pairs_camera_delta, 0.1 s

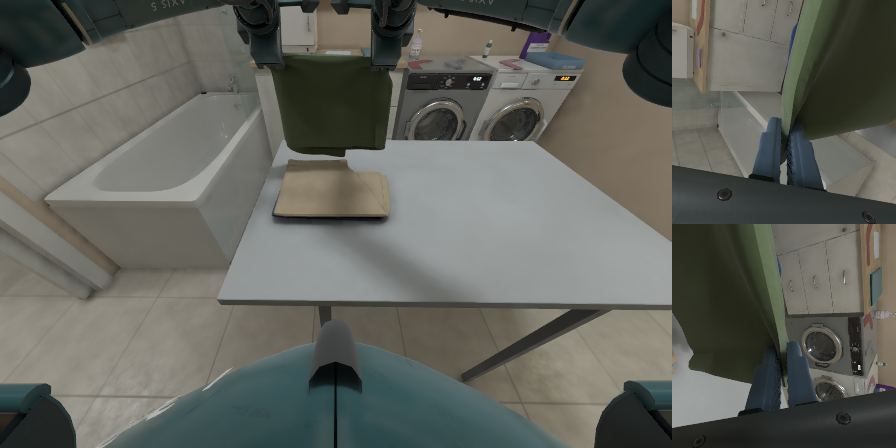R 87 -359 494, -2 -15 99, 0 -99 -15, 8. L -126 -363 492, -1 -16 99, 1 99 16, 7. Base. Head 0 45. Camera 1195, 0 -71 -71

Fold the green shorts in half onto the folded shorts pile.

R: position x=+0 y=+0 z=-1 rotation rx=+0.1 ry=+0.0 rz=+0.0 grip=-1 | L: position x=+0 y=+0 z=-1 rotation rx=+0.2 ry=+0.0 rz=+0.0 grip=-3 | head pan=+0.1 tilt=+0.0
